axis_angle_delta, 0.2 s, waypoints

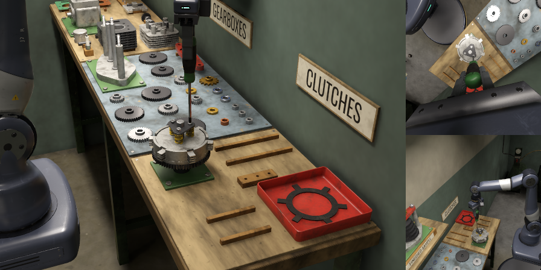R 463 100 303, -1 -1 -100, 45 89 -1, 31. Base. Camera 83 -880 715, 33 79 -51, 92 -39 0

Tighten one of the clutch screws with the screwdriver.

position: 0.2 0.1 -0.3; rotation: 0.00 -0.01 -1.00 19.0; gripper: 2.1
